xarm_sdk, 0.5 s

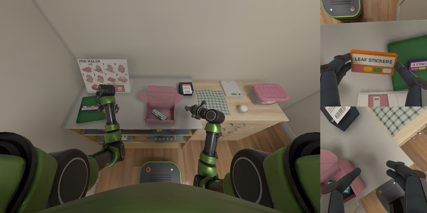R 486 -231 986, 41 -2 -91, -53 -82 -22, 58, tips 0 -38 145, 12 37 146, -12 37 147. L 521 380 978, 0 1 -100, 13 99 1, 93, tips 0 55 145, 12 -56 147, -12 -56 146. Base. Head 0 57. Camera 103 0 1670, 54 0 -84, 0 -100 0
right.set_servo_cartesian([486.0, -230.7, 985.6, -166.7, -20.3, -37.7])
right.set_gripper_position(389)
right.move_thumb(0.0, -38.0, 145.5)
right.move_index(11.5, 36.8, 146.5)
right.move_middle(-11.5, 36.8, 146.7)
left.set_servo_cartesian([521.0, 380.3, 977.6, 179.7, 0.2, 172.4])
left.set_gripper_position(630)
left.move_thumb(0.0, 54.8, 145.2)
left.move_index(11.5, -55.8, 146.8)
left.move_middle(-11.5, -55.7, 146.5)
base.move(0.0, 0.0, 0.0)
head.move(0.1, 57.3)

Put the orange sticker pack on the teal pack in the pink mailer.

right.set_gripper_position(391)
right.move_index(11.5, 36.7, 146.4)
right.move_middle(-11.5, 37.2, 147.3)
left.set_servo_cartesian([518.5, 242.9, 979.1, 180.0, 0.1, 163.3])
left.set_gripper_position(530)
left.move_thumb(0.0, 45.3, 146.2)
left.move_index(11.5, -47.9, 147.8)
left.move_middle(-11.5, -46.2, 147.4)
base.move(0.0, -0.1, 0.0)
head.move(0.2, 57.3)
